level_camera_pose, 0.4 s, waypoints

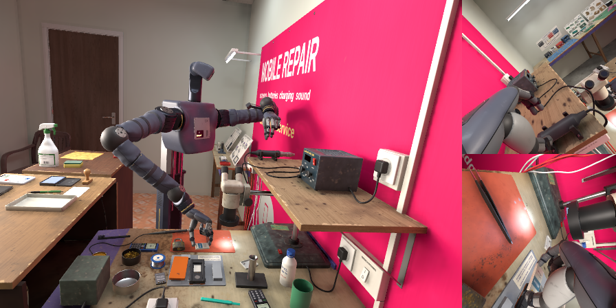R -66 570 931, 12 87 -48, 96 2 26, 31, tips 15 15 124, 16 77 126, 6 44 63, -10 42 57, -21 41 51. L 193 160 1230, 3 94 -33, -9 34 94, 46, tips 15 -16 124, 24 -77 126, 6 -77 125, -10 -40 66, -21 -39 59. Base. Camera 630, 2 21 98, 100 -9 0
R483642483512587452596502526031t500500500i500500500m500500500r500500500l500500500 L548540557503594467491534594046t500500500i500500500m500500500r500500500l500500500 B500500500

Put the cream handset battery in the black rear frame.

R482640475525587457585501552016t501517498i501483497m500500499r500501499l500501499 L548540557503594466491534594046i501500500l500500499
